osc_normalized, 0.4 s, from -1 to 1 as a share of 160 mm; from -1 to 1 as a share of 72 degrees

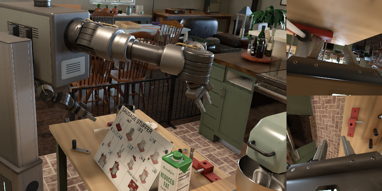R 460 -554 348, 46 -26 -85, -87 6 -49, 41. L 425 103 86, 73 -31 -61, 38 92 -1, 56. Base. Camera -721 -1046 852, 77 53 -36, 59 -80 7

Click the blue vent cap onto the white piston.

[-0.583, -0.172, 0.024, -0.031, 0.089, -0.043, 0.26, 0.000, 0.000, 0.000, 0.000, 0.000, 0.000, -0.01, 0.000, 0.000, 0.000]
